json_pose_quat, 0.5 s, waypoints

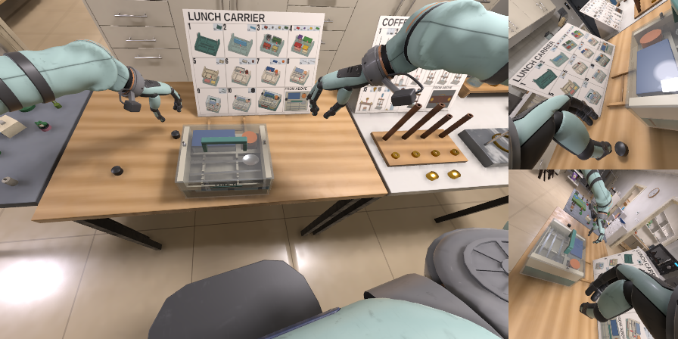R 451 -281 212, 0 0 -100, 67 74 0, 13, tips 12 26 104, 18 52 105, 3 52 105. L 634 69 111, 0 -1 -100, -61 79 0, 40, tips 12 -13 104, 18 -66 105, 3 -66 105. Base. Camera 181 -23 508, 47 -19 -86, -28 -96 6
{"right": {"position": [0.451, -0.281, 0.212], "rotation": [0.001, 0.361, 0.933, 0.002], "gripper": 0.013, "thumb": [0.012, 0.026, 0.104], "index": [0.018, 0.052, 0.105], "middle": [0.003, 0.052, 0.105]}, "left": {"position": [0.634, 0.069, 0.111], "rotation": [0.002, 0.320, -0.947, 0.002], "gripper": 0.040, "thumb": [0.012, -0.013, 0.104], "index": [0.018, -0.066, 0.105], "middle": [0.003, -0.066, 0.105]}, "base": [0.000, 0.000, 0.000]}

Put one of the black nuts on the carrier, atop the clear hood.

{"right": {"position": [0.450, -0.281, 0.212], "gripper": 0.012, "index": [0.018, 0.051, 0.105]}, "left": {"position": [0.649, 0.082, 0.059], "rotation": [-0.002, 0.289, -0.957, 0.001], "thumb": [0.013, -0.013, 0.104], "middle": [0.004, -0.066, 0.105]}, "base": [0.000, 0.000, 0.001]}
